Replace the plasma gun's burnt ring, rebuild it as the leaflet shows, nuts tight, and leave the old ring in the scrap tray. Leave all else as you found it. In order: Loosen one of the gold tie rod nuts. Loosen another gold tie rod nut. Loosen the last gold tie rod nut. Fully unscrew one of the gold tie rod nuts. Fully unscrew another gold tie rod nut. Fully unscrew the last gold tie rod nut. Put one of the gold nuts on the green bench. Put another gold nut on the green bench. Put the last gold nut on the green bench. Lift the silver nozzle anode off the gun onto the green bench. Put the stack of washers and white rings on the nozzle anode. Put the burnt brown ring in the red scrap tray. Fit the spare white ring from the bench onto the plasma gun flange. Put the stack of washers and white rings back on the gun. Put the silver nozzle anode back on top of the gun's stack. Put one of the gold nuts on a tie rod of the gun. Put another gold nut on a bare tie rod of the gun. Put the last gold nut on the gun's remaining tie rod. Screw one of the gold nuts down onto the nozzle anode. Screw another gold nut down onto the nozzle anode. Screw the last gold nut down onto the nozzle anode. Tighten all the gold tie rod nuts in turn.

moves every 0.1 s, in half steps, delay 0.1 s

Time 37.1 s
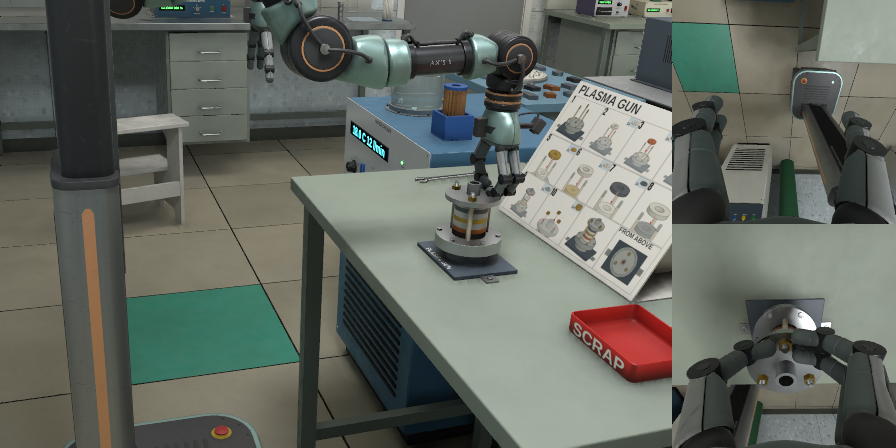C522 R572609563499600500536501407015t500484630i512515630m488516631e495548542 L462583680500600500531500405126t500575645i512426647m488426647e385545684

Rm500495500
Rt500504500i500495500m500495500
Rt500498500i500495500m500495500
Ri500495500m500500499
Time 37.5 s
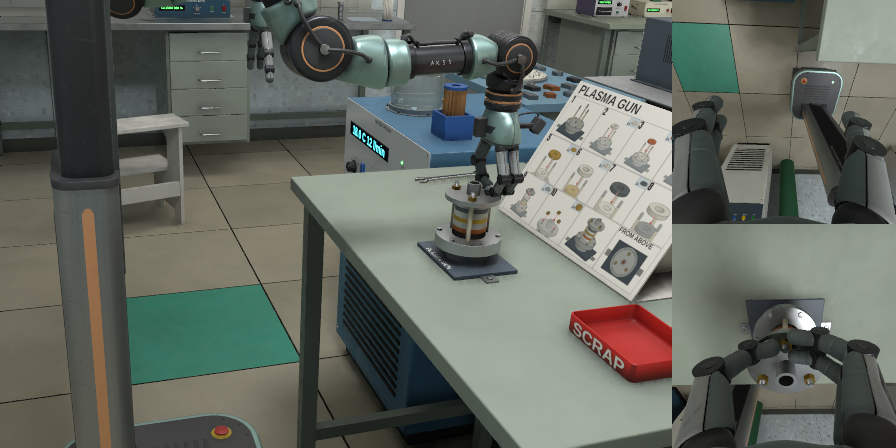C522 R572609563499600501536501407006t500488630i512511630m488511631e495548542 L462583680500600500531500405126t500575645i512426647m488426647e385545684

Ri500495500
Rt500505497i500498498m500496497
Rt500510495i500496497m500492497
Rt500508496i500498497m500493497
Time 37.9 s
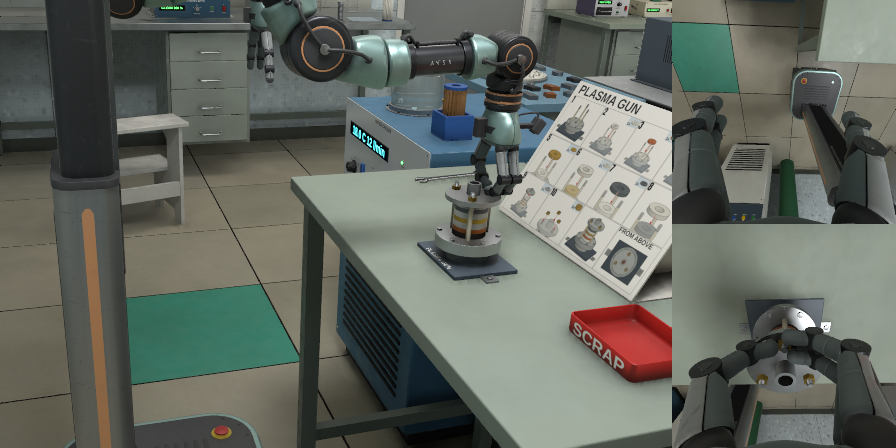C522 R572609563499600500536501407005t500486629i512506630m488510630e495548542 L462583680500600500531500405126t500575645i512426647m488426647e385545684

R498498499501496498500t500506497m500495498
R498500499500470500500m500494497
R499500497500444500500t500507497i500498500m500493497
R499500497500434500500t500507496i500497499
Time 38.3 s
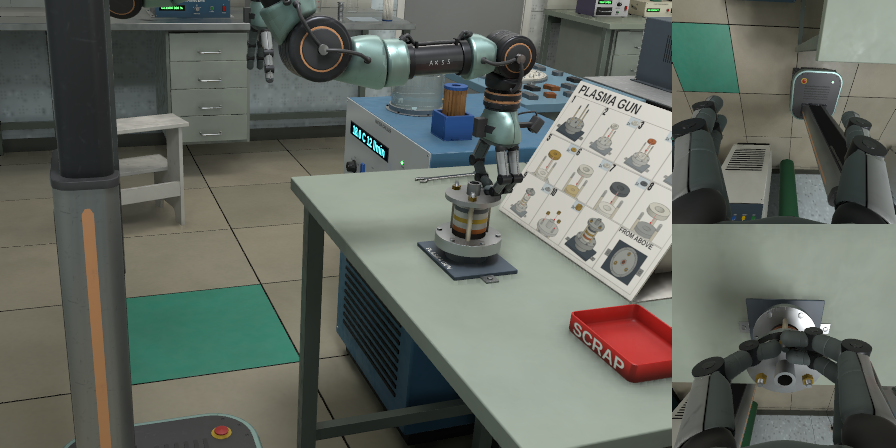C522 R572609563500600500544501410001t500489629i512505628m488509631e495548542 L462583680500600500531500405126t500575645i512426647m488426647e385545684

R499500497500430500500t500508496m500492496
R499500497500428500500t500508495
R499500497501434498500t500509495i500496499m500491495
R499500497501460498500
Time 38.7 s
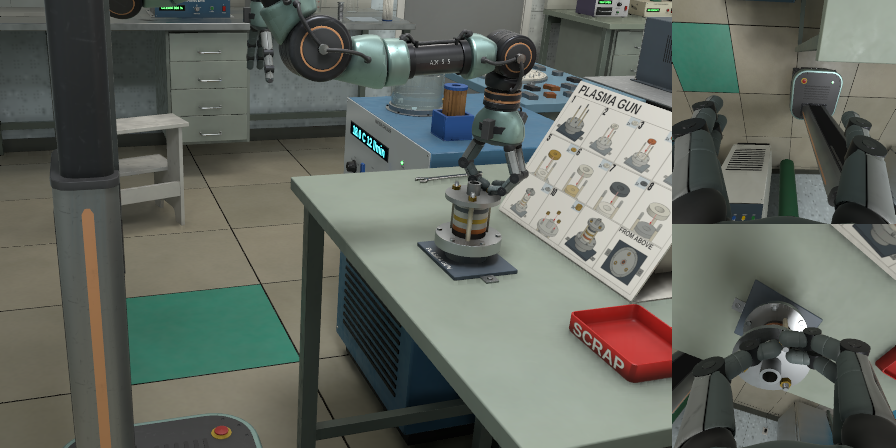C522 R571609563500600500586500449000t500489629i512503627m488509631e495548542 L462583680500600500531500405126t500575645i512426647m488426647e386545684

R499500497500486500500t500510494i500497499m500490495
Rm500490494
hold
R501498498t500511493i500497498m500489494
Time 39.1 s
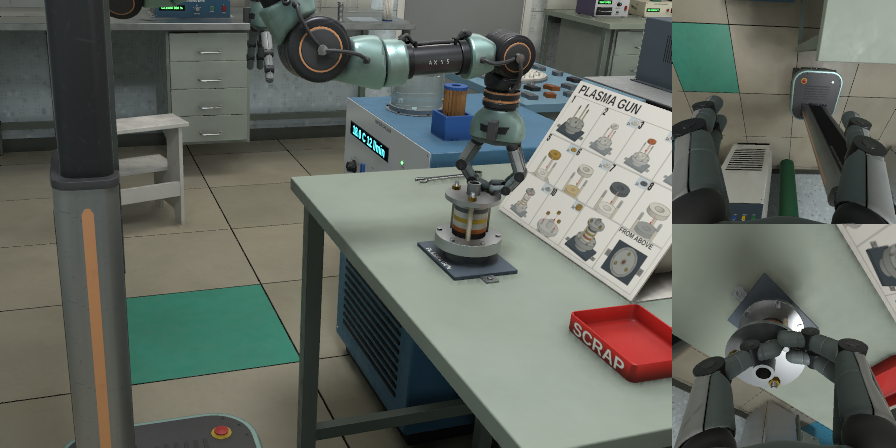C522 R571609563500600500592500460000t500489629i512502628m488509631e495548542 L462583680500600500531500405126t500575645i512426647m488426647e386545684

R501482498t500507495i500501500m500493496
R500464496t500500499i500508502m500500498
R497446492t500494501i500513503m500506499
R485446485t500491503i500512503m500510502
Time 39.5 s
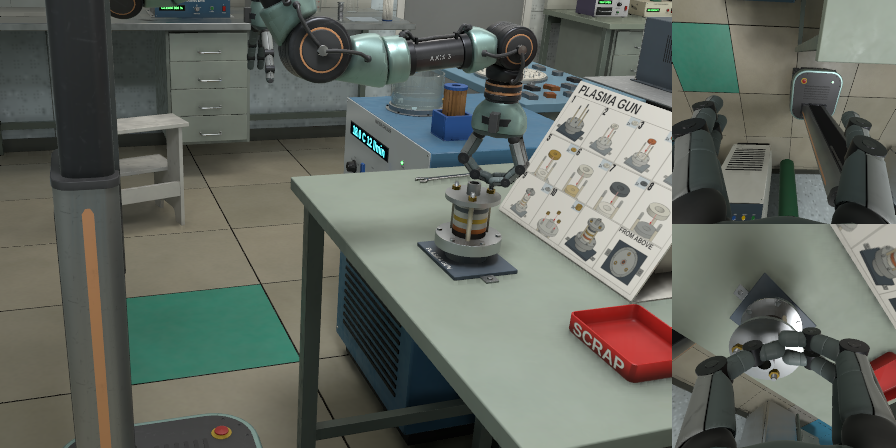C522 R571603563500600500591500460000t500490628i512508629m488508629e495548541 L462583680500600500531500405126t500575645i512426647m488426647e386545684

R465464467t500493502
R449484448t500497500
R449494448
R463496461m500501500
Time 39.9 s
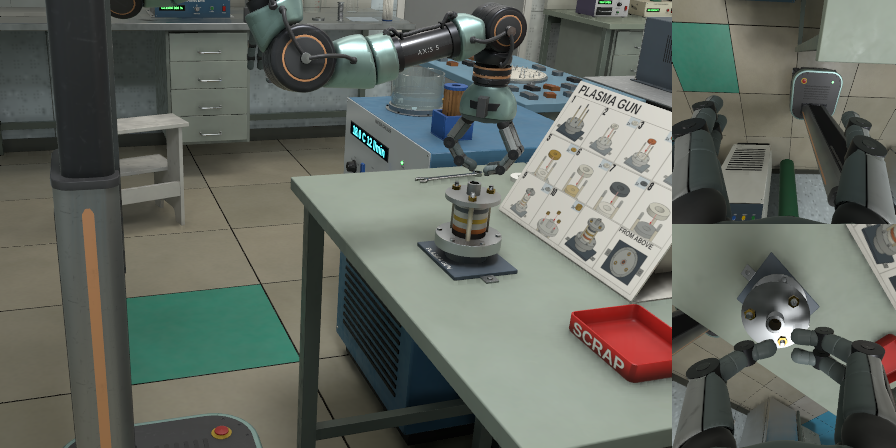C522 R563598554500600500591500460014t500484629i512515631m488515631e487552531 L462583680500600500531500405126t500575645i512426647m488426647e385545684

R480498480
hold
hold
hold
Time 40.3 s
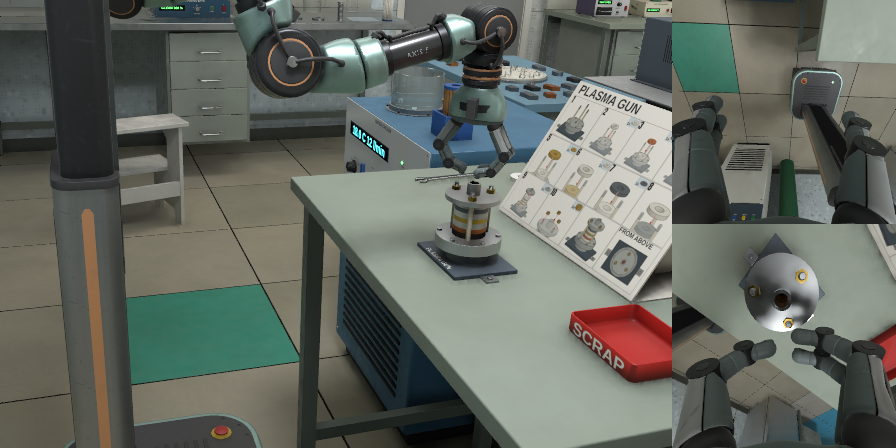C522 R560598551500600500591500460015t500484629i512515631m488515631e485552528 L462583680500600500531500405126t500575645i512426647m488426647e386545684

hold
hold
hold
hold
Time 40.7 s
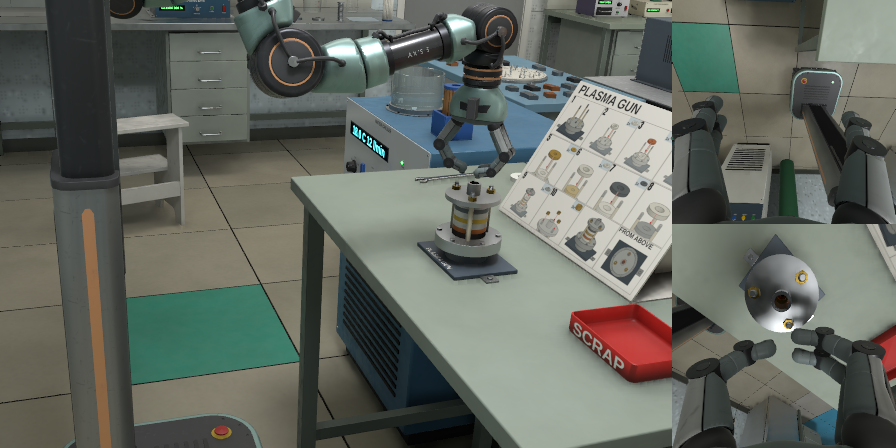C522 R560598551500600500591500460015t500484629i512515631m488515631e485552528 L462583680500600500531500405126t500575645i512426647m488426647e385545684

hold
R506500507500518500500
R513502515500540500500
R522506523500566500500
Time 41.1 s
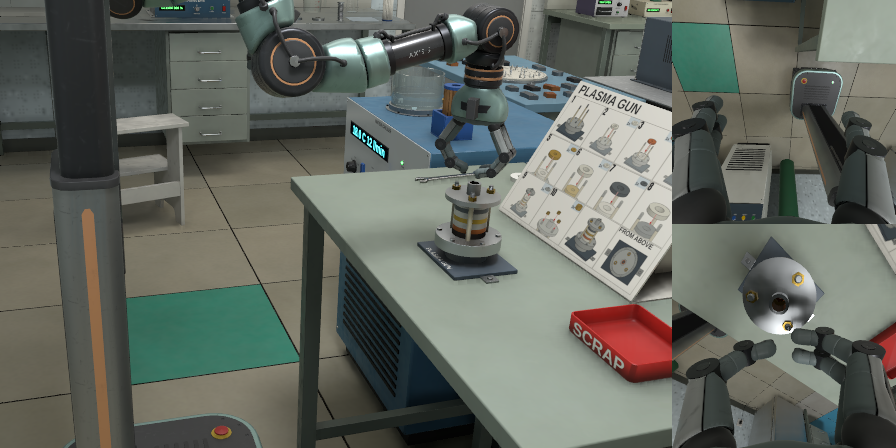C522 R562598553500600501585501447015t500484629i512515631m488515631e487552530 L462583680500600500531500405126t500575645i512426647m488426647e386545684

R530508531500588500500
R534508537500598500500
R533510534498596499500
R527510528500580500500
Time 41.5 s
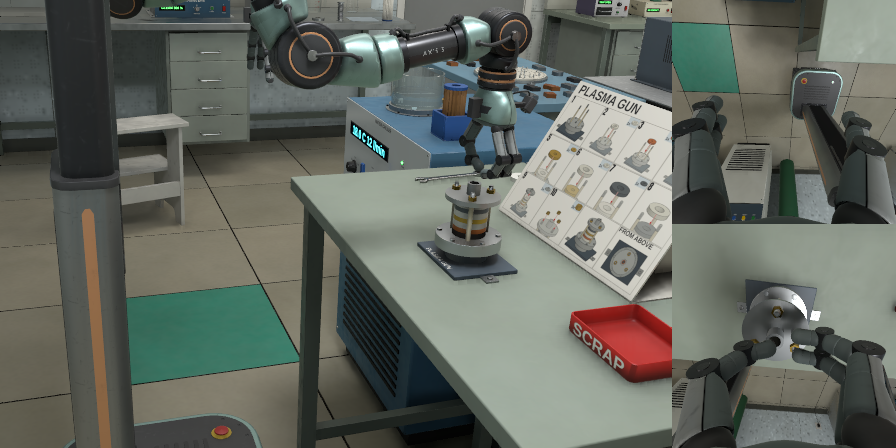C522 R569600560499600500532500405015t500484629i512515631m488515631e493549538 L462583680500600500531500405126t500575645i512426647m488426647e386545684

R519512522501562498500
R508524510499536497500
R501536503
R498532499500502500500
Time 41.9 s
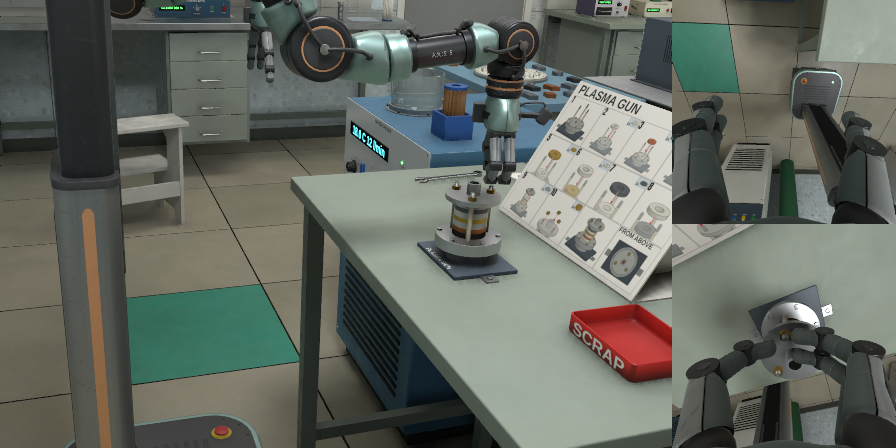C522 R572605563500600500502500400015t500484629i512515631m488515631e495548542 L462583680500600500531500405126t500575645i512426647m488426647e385545684

R498522499
R498510499
hold
hold
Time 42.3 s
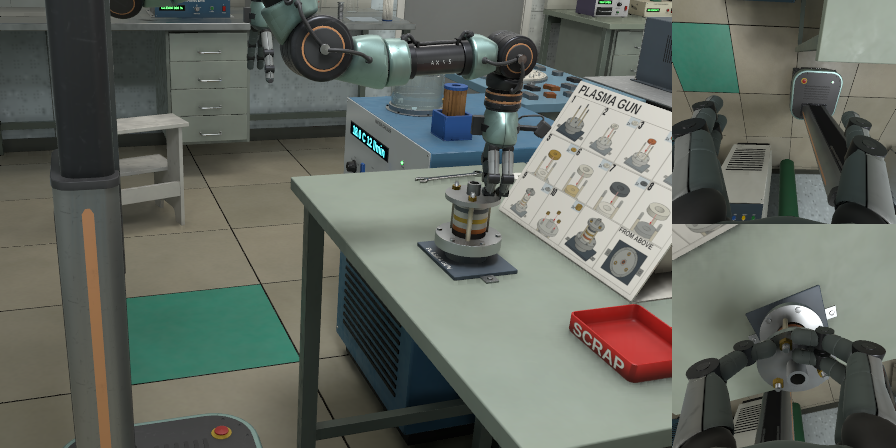C522 R572609564500600500502500400015t500484629i512515631m488515631e495548542 L462583680500600500531500405126t500575645i512426647m488426647e385545684

Rt500504500i500496500m500496500
Rt500505500i500495500m500495500
Rt500505500i500495500m500495500
Rt500504500i500495500m500495500
Rt500499500i500495500m500495500
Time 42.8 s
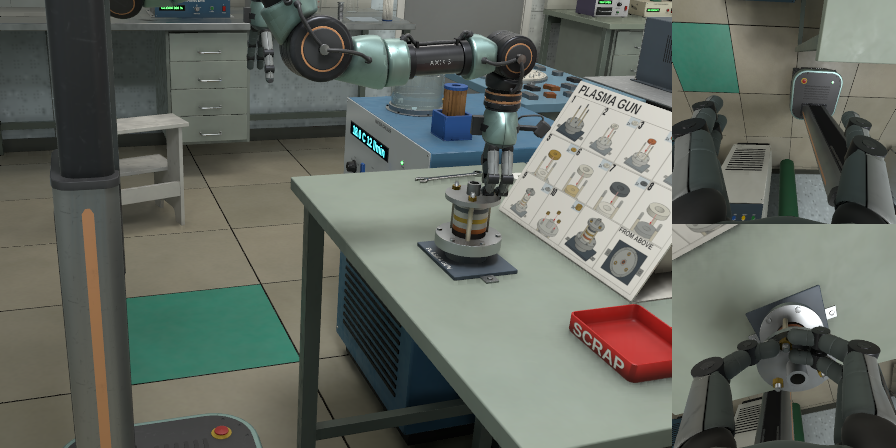C522 R572609564500600500502500400006t500488629i512511631m488511631e495548542 L462583680500600500531500405126t500575645i512426647m488426647e385545684

Rt500498500i500495500m500495500
Ri500495500m500494500
Rt500504498i500498498m500497498
Rt500508495i500496496m500496496
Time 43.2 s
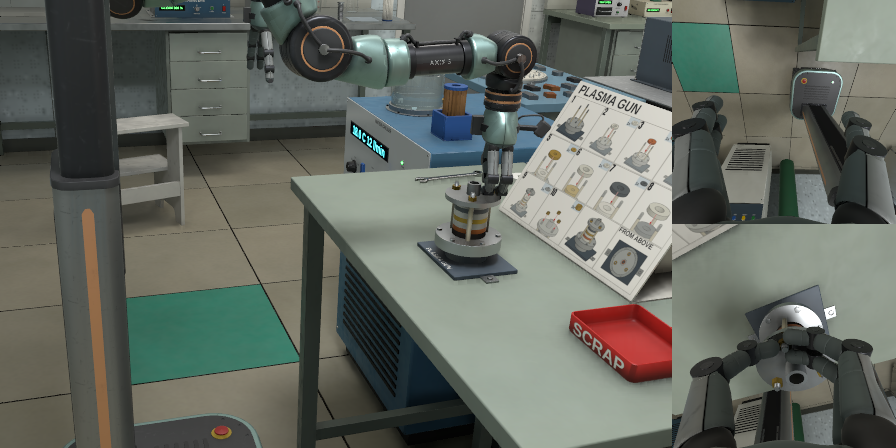C522 R572609563500600500502500400004t500486630i512506631m488507632e495548542 L462583680500600500531500405126t500575645i512426647m488426647e385545684

Rt500511494i500494495m500494495
R499498502500496500500t500507497i500496497m500496497
R498498499501468498500i500495497m500494497
R498498499501440498500t500507497i500493496m500493496
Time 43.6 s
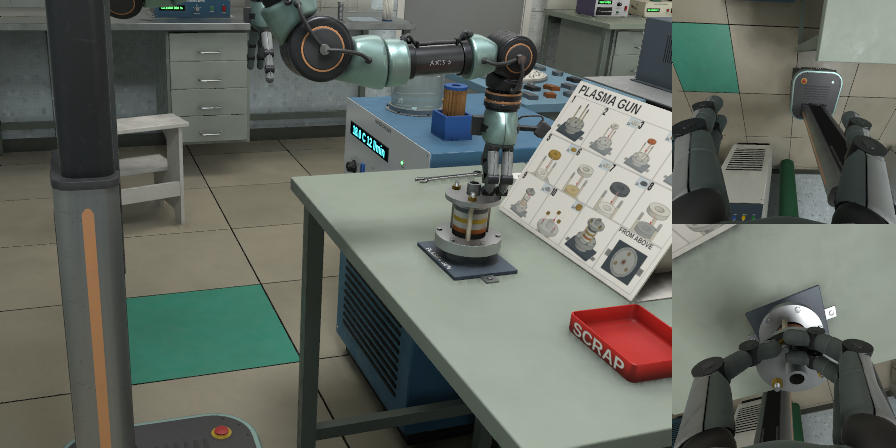C522 R572609563500600500507500400002t500489629i512508631m488508631e495548542 L462583680500600500531500405126t500575645i512426647m488426647e386545684

R498498499500428500500t500506497i500493496
R498498499500424500500i500494496m500494496
R499498497500424500500
R499498497500426500500i500493496m500493496
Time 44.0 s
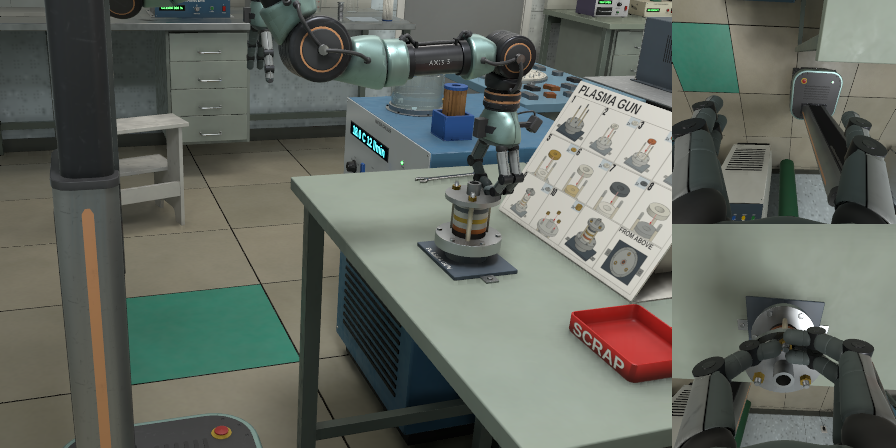C522 R572609563500600500557500418002t500489629i512508631m488508631e495548542 L462583680500600500531500405126t500575645i512426647m488426647e385545684

R499498497500426500500t500507496
R499498497500430500500t500508495i500492495m500492495
R499498497500456500500
hold
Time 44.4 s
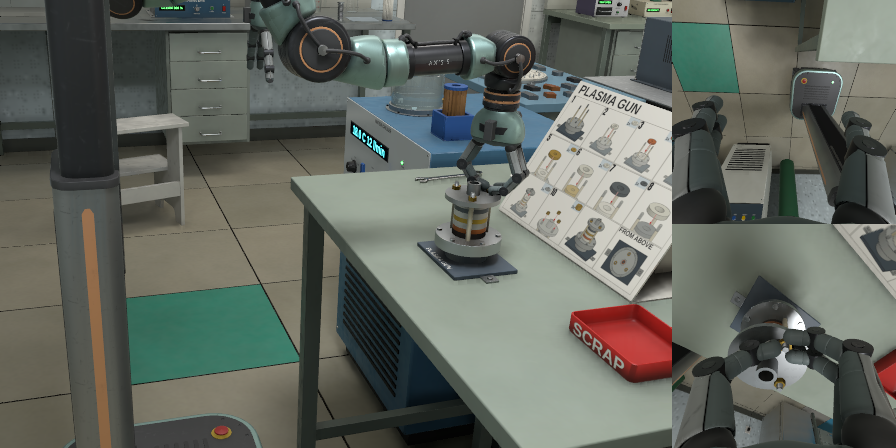C522 R571609563500600500590500457002t500489629i512508631m488508631e495548542 L462583680500600500531500405126t500575645i512426647m488426647e385545684

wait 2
Rt500504498i500496498m500496498
Rt500499500i500499500m500499500
Rt500498500i500502500m500502500
Rt500497500i500503500m500503500
R498500499t500496500i500505500m500505500
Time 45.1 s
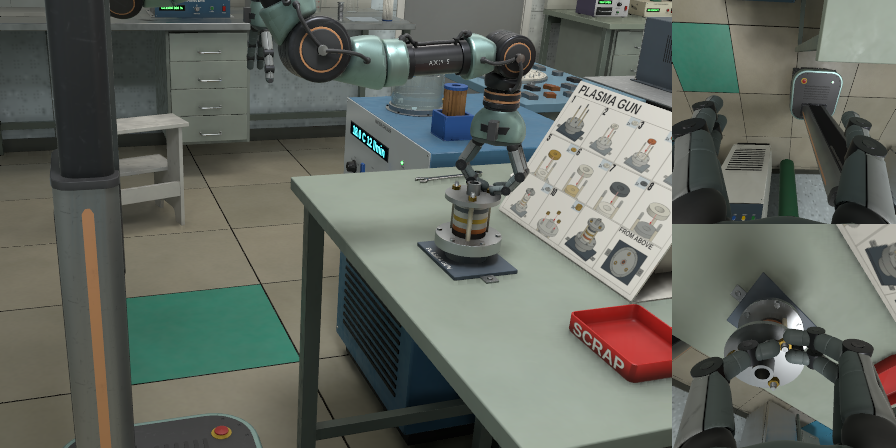C522 R572609563500600500591500459005t500487629i512509631m488509631e495548542 L462583680500600500531500405126t500575645i512426647m488426647e385545684

Rt500495500i500507500m500506500
hold
Rt500499500m500504500
Rm500502500
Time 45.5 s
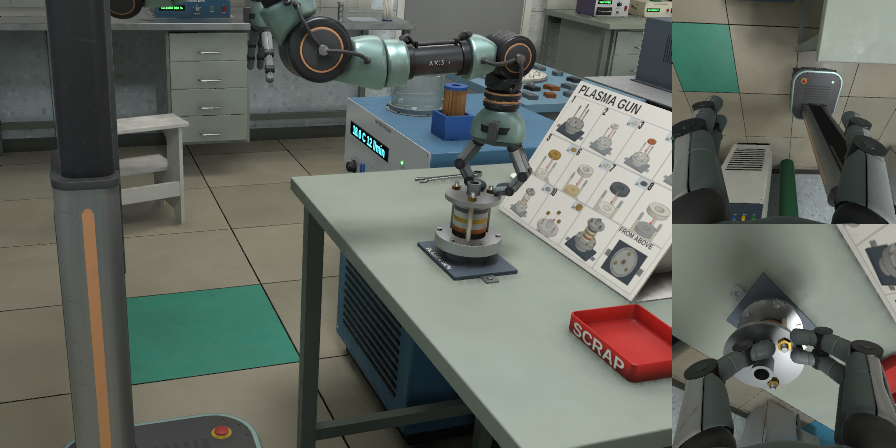C522 R572609563500600500591500459016t500483629i512515631m488515631e495548542 L462583680500600500531500405126t500575645i512426647m488426647e385545684

hold
R498498499502510501500
R498496499502528501500
R499496497500552500500
R498494499500576500500
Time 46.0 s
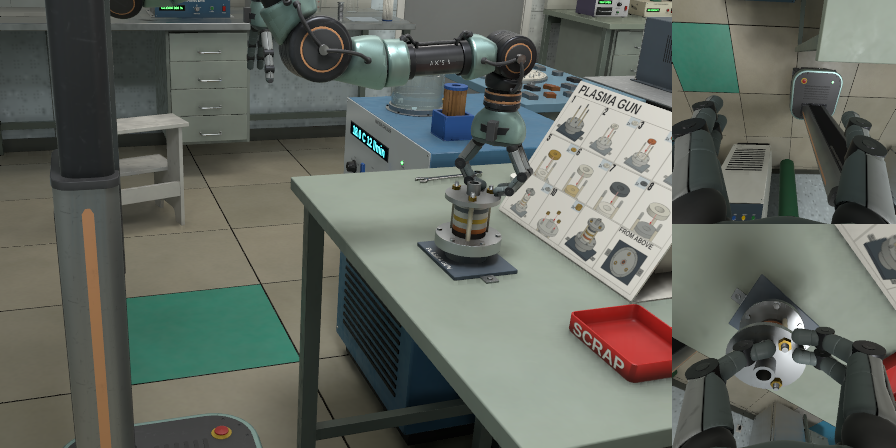C522 R572609563500600501585501447015t500483629i512515631m488516631e495548542 L462583680500600500531500405126t500575645i512426647m488426647e385545684

R500496500500588500500
R500498500500590500500
R500500500500582500500
R498502499500564500500
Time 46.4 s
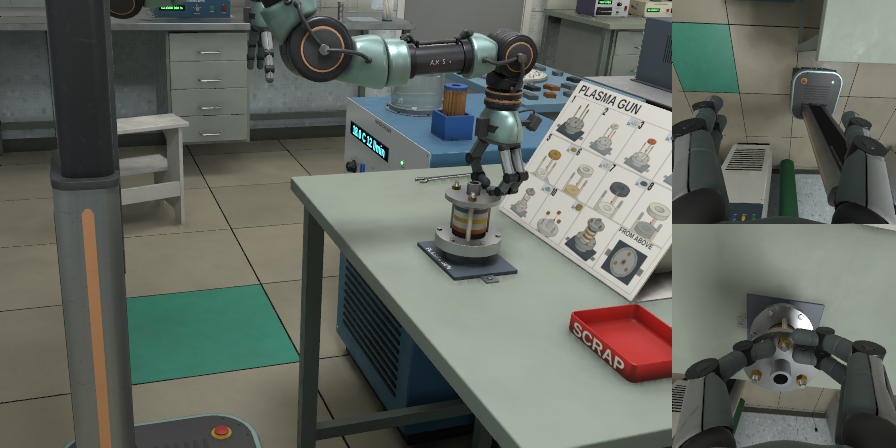C522 R572609563500600501535501406015t500483629i512515631m488516631e495548542 L462583680500600500531500405126t500575645i512426647m488426647e385545684

R498502499500540500500
R498500499500518500500
hold
hold
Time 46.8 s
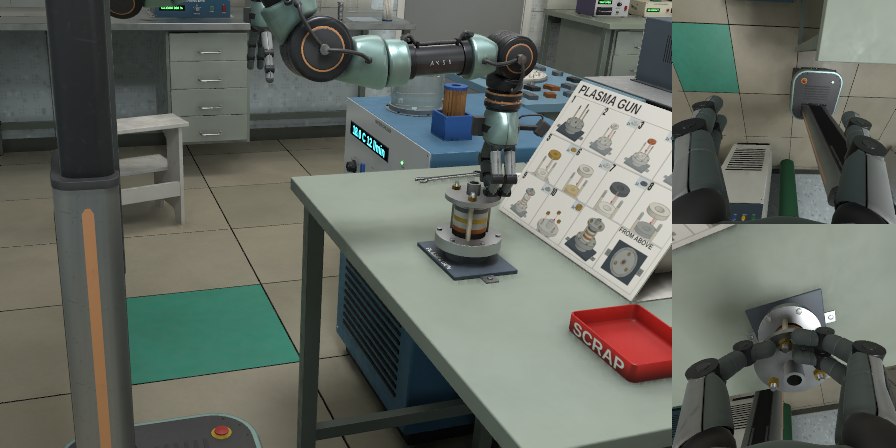C522 R572609563500600501510501401015t500483629i512515631m488516631e495548542 L462583680500600500531500405126t500575645i512426647m488426647e385545684

Rt500505500i500496500m500496500
Ri500495500m500495500
Rt500505500i500495500m500495500
Rt500504500i500495500m500495500
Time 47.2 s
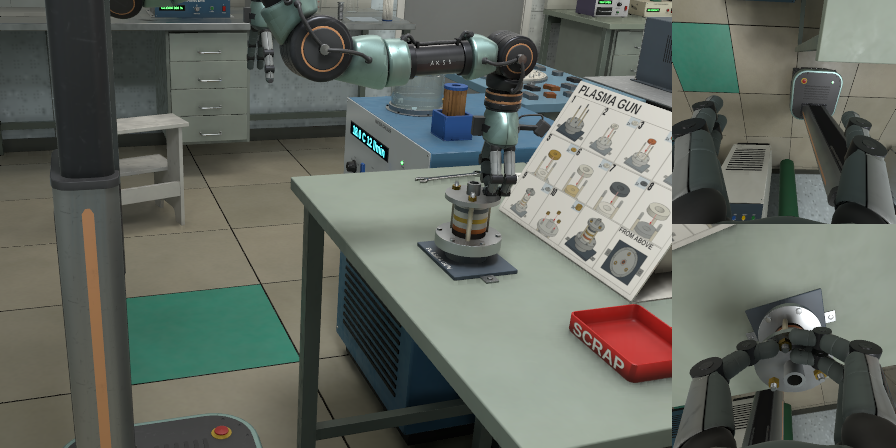C522 R572609563500600501511501401007t500487629i512511631m488512631e495548542 L462583680500600500531500405126t500575645i512426647m488426647e385545684

Rt500498500i500495500m500495500
Ri500495500m500495500
Ri500495500m500494500
Rt500503499i500499499m500498499
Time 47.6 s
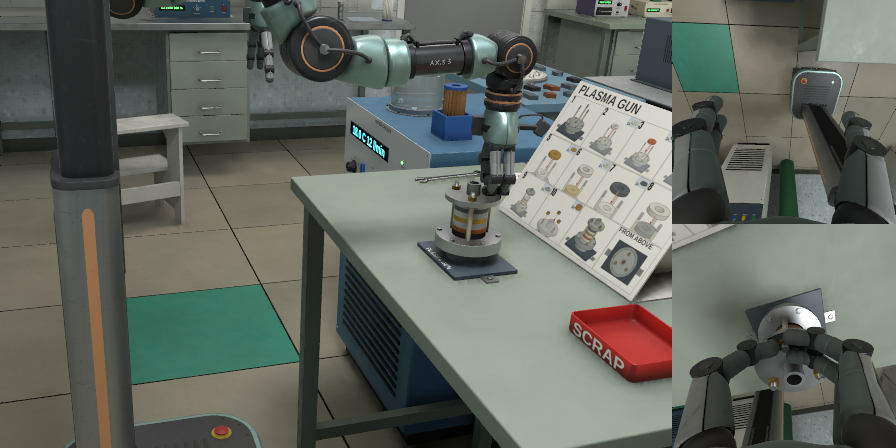C522 R572609563500600501511501401005t500486629i512506631m488508631e495548542 L462583680500600500531500405126t500575645i512426647m488426647e385545684

Rt500508497i500497497m500496497
Rt500511495i500494496m500494495
R497500501500494500500t500507496i500496497m500495496
R498500499500462500500t500505497i500497498m500495497
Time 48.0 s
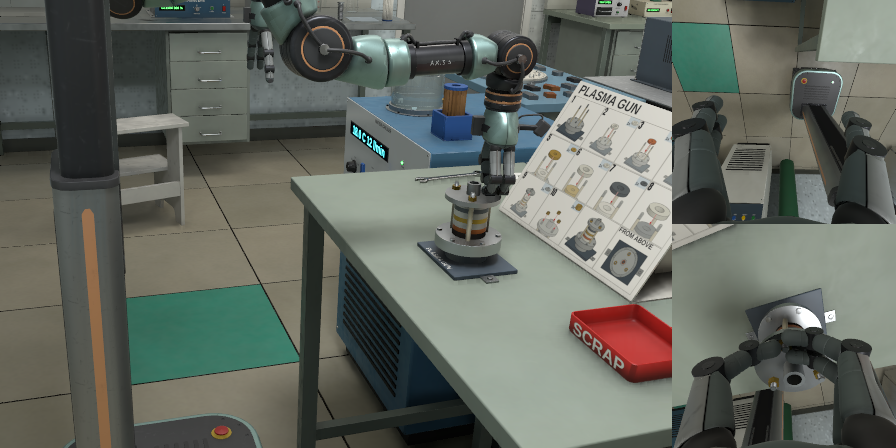C522 R572609563500600501511501401001t500489629i512505630m488509631e495548542 L462583680500600500531500405126t500575645i512426647m488426647e386545684

R498500499500426500500t500504498i500498499
R496498498501410498500
R497498497501406498500t500502499i500499500m500497498
R497500497500406500500
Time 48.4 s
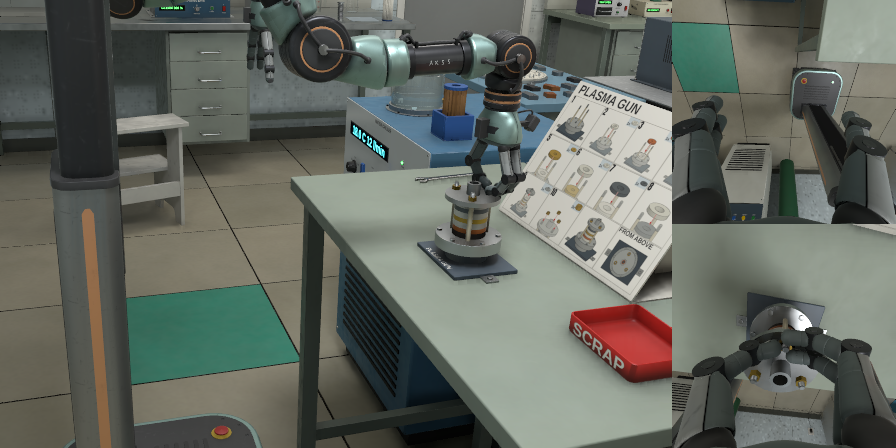C522 R572609563500600501567501426002t500489629i512506630m488509631e495548542 L462583680500600500531500405126t500575645i512426647m488426647e385545684

R497500497500414500500
R499500497500446500500
R499500497500482500500
hold
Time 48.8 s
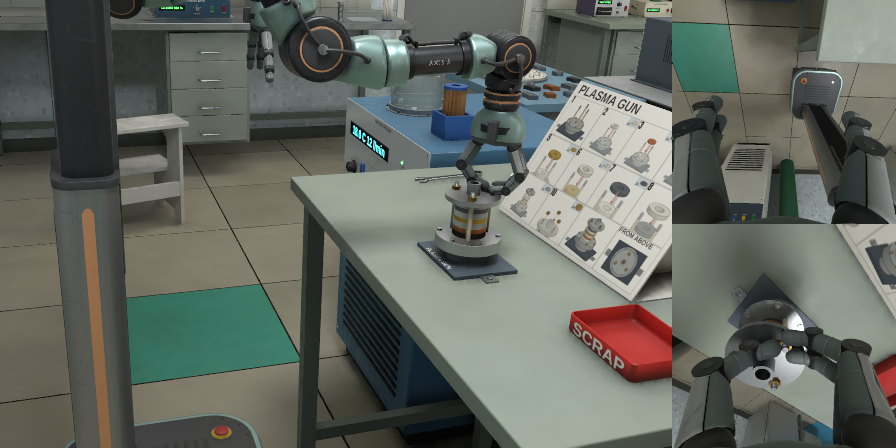C522 R572609563500600500591500460002t500488629i512506630m488509631e495548542 L462583680500600500531500405126t500575645i512426647m488426647e385545684

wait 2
Rt500501499i500502500m500499499
Rt500498500i500506501m500503499
Rt500496501i500509501m500506500
Rt500495501i500509501m500507500
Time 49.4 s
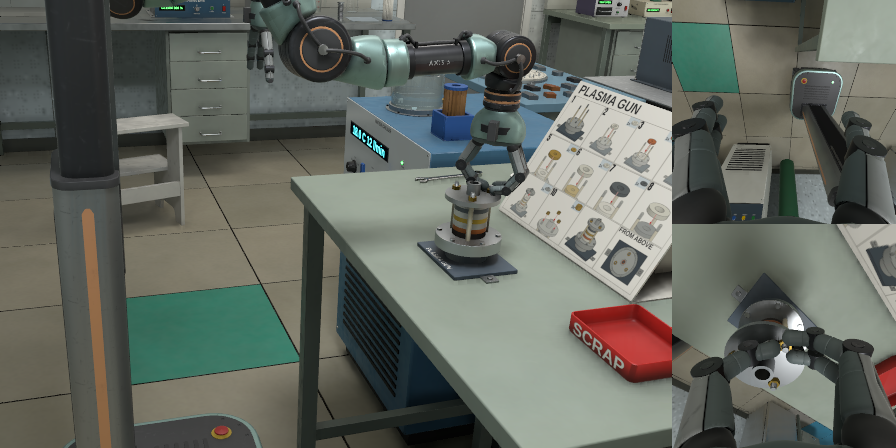C522 R572609563500600500591500459005t500487629i512508630m488510630e495548542 L462583680500600500531500405126t500575645i512426647m488426647e385545684

hold
Rm500503500
hold
R498494499
R498478499t500499500
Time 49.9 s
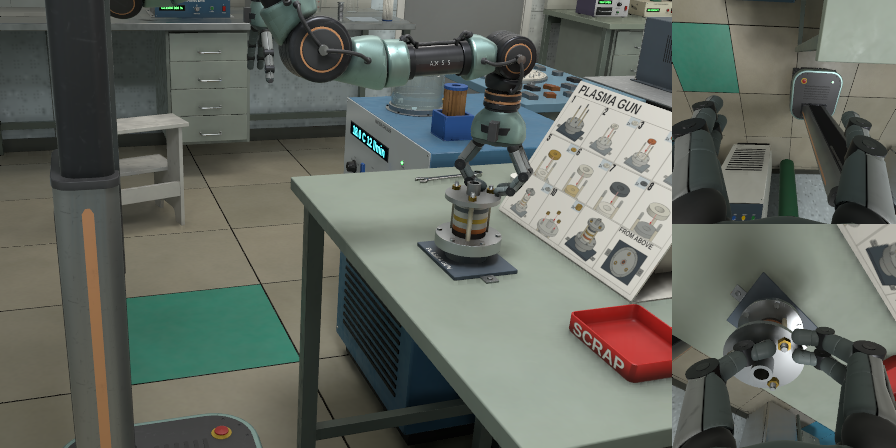C522 R572609563500600500591500459015t500483630i512515630m488516630e495548542 L462583680500600500531500405126t500575645i512426647m488426647e385545684

R498460499t500500499m500499500
R498450499t500501500
R496452498
R498470499
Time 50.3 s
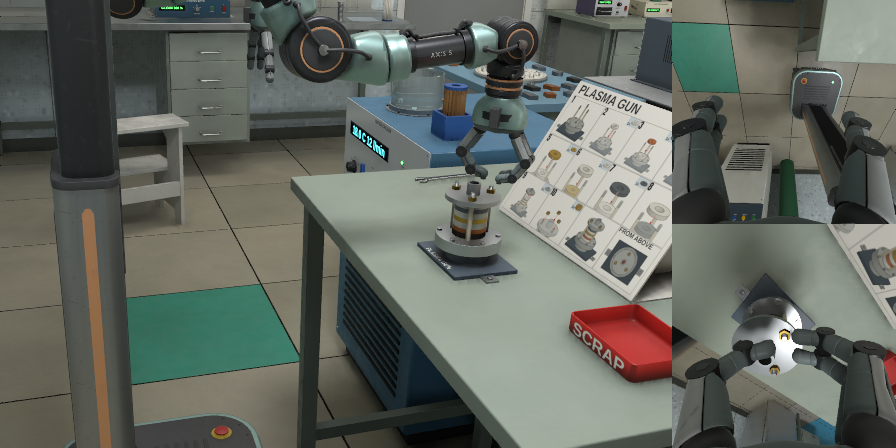C522 R572602563500600500591500459015t500483629i512516630m488515630e495548541 L462583680500600500531500405126t500575645i512426647m488426647e385545684

R498488499
hold
hold
Rt500495500i500504500m500505500
Rt500487500i500512500m500513500
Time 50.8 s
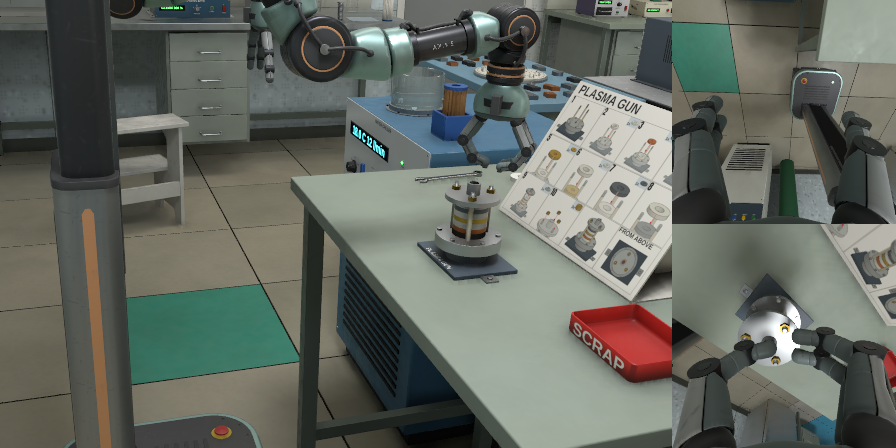C522 R572598563500600500591500459014t500484630i512516630m488515630e495548541 L462583680500600500531500405126t500575645i512426647m488426647e385545684

Rt500482503i500520506m500521506
Rt500481510i500522515m500522515
Rt500473515i500524514m500524514
Rt500471512i500529510m500528510
